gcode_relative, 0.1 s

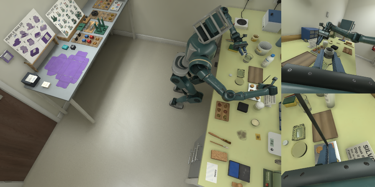R 591 -142 883, 1 69 -72, 100 -1 1, 5. L 401 85 975, 43 -90 -6, -90 -43 0, 24. Base. Camera -57 -1132 2184, -22 42 -88, 94 32 -8

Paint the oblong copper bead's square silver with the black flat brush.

T1 G91 G1 X4.8 Y0.9 Z0.0 A0.0 B0.0 C0.0 S0.5
T2 G91 G1 X0.0 Y0.0 Z0.0 A0.0 B0.0 C0.0 S0.1
